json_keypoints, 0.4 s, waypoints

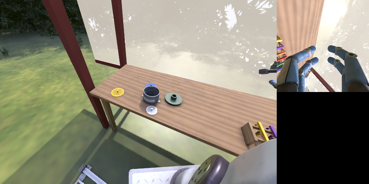R 636 -449 353, 55 -63 -54, 66 -6 75, 31, tips 18 -26 147, 18 21 146, -18 21 146, -18 -21 146. Base. Head -3 42. Camera 305 185 584, 74 -4 -67, -5 -100 0
{"arm": {"points": [570.1, -373.7, 418.6, 619.4, -447.8, 334.1, 653.4, -451.0, 372.3], "thumb": [18.4, -26.1, 146.6], "index": [18.4, 21.1, 146.2], "middle": [-18.4, 21.1, 146.2], "ring": [-18.4, -21.1, 146.2]}, "base": [0.0, 0.0, 0.000], "head": [-0.053, 0.733]}

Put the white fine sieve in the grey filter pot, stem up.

{"arm": {"points": [664.0, -278.7, 401.7, 712.6, -337.9, 305.7, 754.8, -327.7, 335.1], "thumb": [18.4, -24.5, 146.7], "index": [18.4, 24.3, 146.7], "middle": [-18.4, 24.3, 146.7], "ring": [-18.4, -24.2, 146.7]}}
